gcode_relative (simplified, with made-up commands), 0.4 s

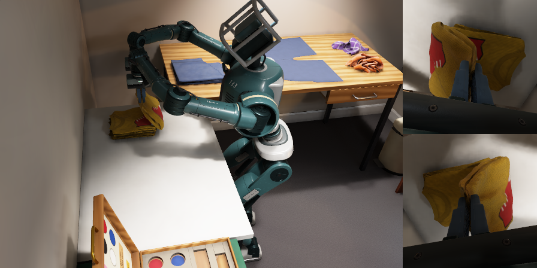R 528 -141 208, 2 -1 -100, -99 -16 -2, 5. L 505 -14 197, 0 -2 -100, 99 15 0, 6. Base. Camera 335 1350 1100, -6 -78 -63, -100 4 4

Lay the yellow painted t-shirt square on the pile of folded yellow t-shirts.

T1 G91 G1 X5.6 Y0.4 Z-3.4 A0.0 B0.0 C0.0 S2.7
T2 G91 G1 X6.0 Y1.1 Z-4.3 A0.0 B0.0 C0.0 S4.0
